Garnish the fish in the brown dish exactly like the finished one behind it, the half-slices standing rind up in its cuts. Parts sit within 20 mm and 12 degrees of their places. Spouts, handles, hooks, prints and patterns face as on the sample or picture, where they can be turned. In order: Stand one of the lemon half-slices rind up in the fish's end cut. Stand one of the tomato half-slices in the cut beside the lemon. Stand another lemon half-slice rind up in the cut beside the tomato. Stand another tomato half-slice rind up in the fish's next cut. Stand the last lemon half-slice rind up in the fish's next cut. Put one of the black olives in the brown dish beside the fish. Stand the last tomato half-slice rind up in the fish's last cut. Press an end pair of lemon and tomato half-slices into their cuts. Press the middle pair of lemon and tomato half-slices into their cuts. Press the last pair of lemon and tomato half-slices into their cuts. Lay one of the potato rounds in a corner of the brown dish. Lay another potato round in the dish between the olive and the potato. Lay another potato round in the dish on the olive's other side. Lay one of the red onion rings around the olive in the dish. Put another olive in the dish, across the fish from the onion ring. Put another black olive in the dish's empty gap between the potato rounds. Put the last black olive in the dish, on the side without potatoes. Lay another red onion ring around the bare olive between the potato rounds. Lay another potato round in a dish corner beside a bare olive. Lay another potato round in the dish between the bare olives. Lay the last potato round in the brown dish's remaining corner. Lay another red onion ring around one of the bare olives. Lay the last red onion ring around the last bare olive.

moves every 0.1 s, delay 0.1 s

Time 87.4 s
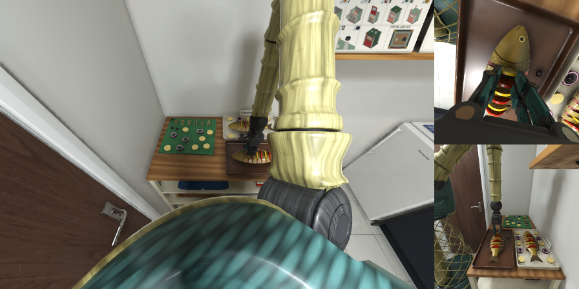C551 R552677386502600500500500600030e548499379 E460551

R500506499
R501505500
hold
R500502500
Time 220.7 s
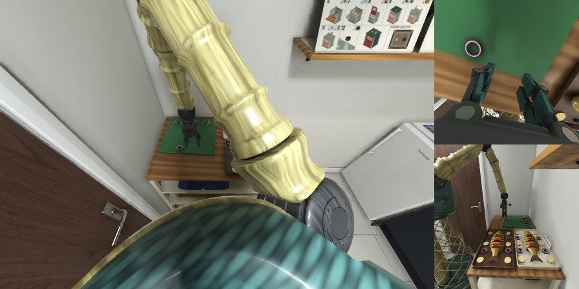C550 R461671397501600500600499500056e466503351 E460550

R455513512e471524492
R463524511e476530500
R477528507e485528507
R489525504e493521509
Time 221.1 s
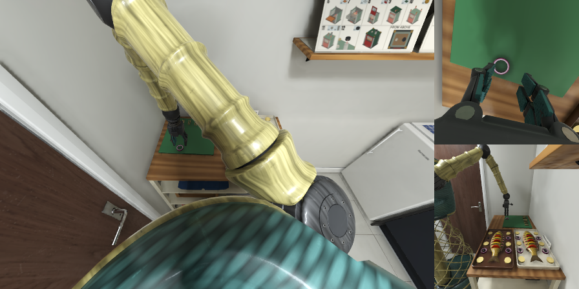C550 R443678402501600499600499500056e455514350 E460551

R498517501e499514509
R501510499e501508506
R500505499e501503504
Re500501502
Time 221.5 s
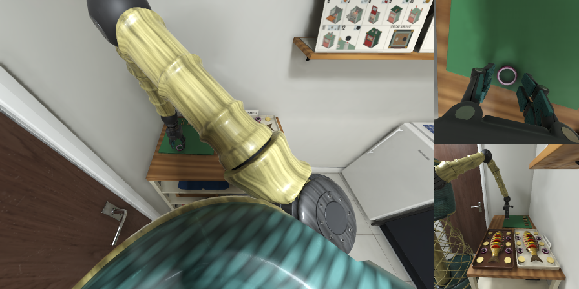C550 R441685403500600500600500500056e454519352 E460551

R500501500
hold
hold
hold
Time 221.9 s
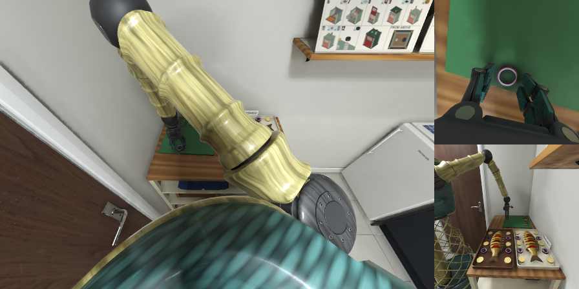C550 R441686403500600500600500500056e454519352 E460551

R501502500
R501505500
R501509500
R501510500
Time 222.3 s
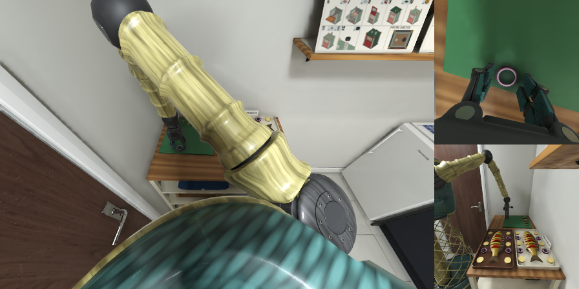C550 R442687403500600500600500500056e454521354 E460551

R501508500
R500504500
hold
hold
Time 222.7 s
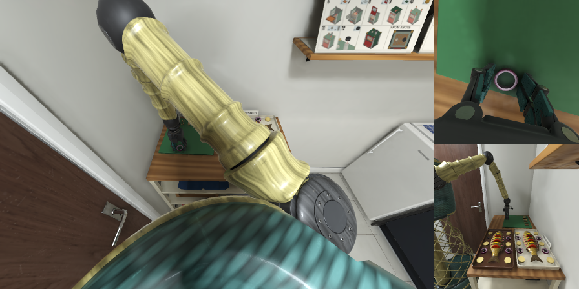C550 R442690403500600500600500500056e454523355 E460551

R500500500500500500482
hold
hold
hold
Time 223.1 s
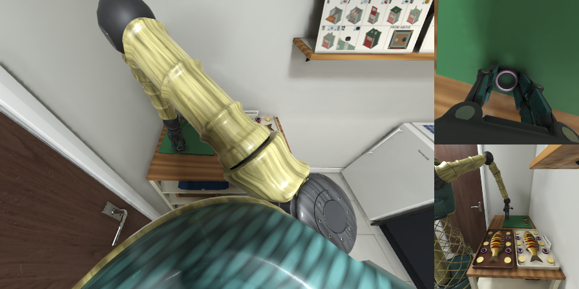C550 R442690403500600500600500500041e454523355 E460550

hold
hold
R500493499500500500497
R500485499
